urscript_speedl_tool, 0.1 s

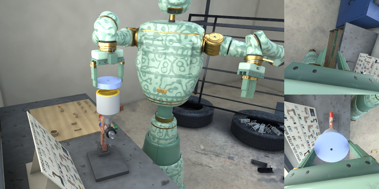R -119 281 820, 0 100 0, 79 0 61, 100. L 428 316 816, -11 94 -32, -84 -26 -48, 34. Base. Camera 708, 2 37 93, 100 -4 0

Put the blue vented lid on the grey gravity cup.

speedl(in_tool([0.000, 0.000, 0.000, 0.00, 0.00, 0.00]), a=5) # right
rq_move(47) # right
speedl(in_tool([0.000, 0.000, 0.000, 0.00, 0.00, 0.00]), a=5) # left
rq_move(177) # left
set_base([0.000, 0.000, 0.00])
